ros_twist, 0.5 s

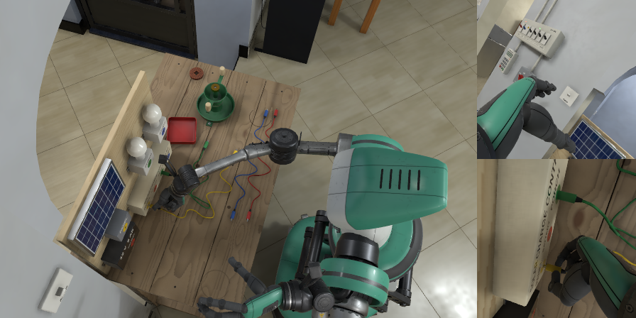R 733 116 60, 51 72 -47, -3 -53 -85, 1, tips 17 34 106, 18 57 108, 7 44 64, -10 42 57, -22 41 52. L 429 349 503, 96 -24 -12, -27 -90 -33, 96, tips 15 12 123, 21 -106 124, 4 -106 125, -13 -107 122, -28 -104 102. Base. Camera 382 490 1423, 9 -42 -90, -96 -28 4

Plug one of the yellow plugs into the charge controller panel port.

right_twist: {linear: {x: 0.010, y: 0.001, z: 0.004}, angular: {x: 0.01, y: -0.06, z: 0.04}}
right_gripper: {position: 0.000}
right_thumb: {thumb_x: 0.006, thumb_y: 0.041, thumb_z: -0.033}
right_index: {index_x: 0.011, index_y: -0.037, index_z: -0.037}
right_middle: {middle_x: 0.000, middle_y: 0.000, middle_z: 0.000}
right_ring: {ring_x: -0.001, ring_y: 0.000, ring_z: -0.002}
right_little: {little_x: 0.002, little_y: 0.000, little_z: 0.001}
left_twist: {linear: {x: 0.000, y: 0.000, z: 0.000}, angular: {x: 0.00, y: 0.00, z: 0.00}}
left_gripper: {position: 0.096}
left_thumb: {thumb_x: 0.000, thumb_y: 0.000, thumb_z: 0.000}
left_index: {index_x: 0.000, index_y: 0.000, index_z: 0.000}
left_middle: {middle_x: 0.000, middle_y: 0.000, middle_z: 0.000}
left_ring: {ring_x: 0.000, ring_y: 0.000, ring_z: 0.000}
left_little: {little_x: 0.000, little_y: 0.000, little_z: 0.000}
cmd_vel: {linear: {x: 0.000, y: 0.000}, angular: {z: 0.000}}
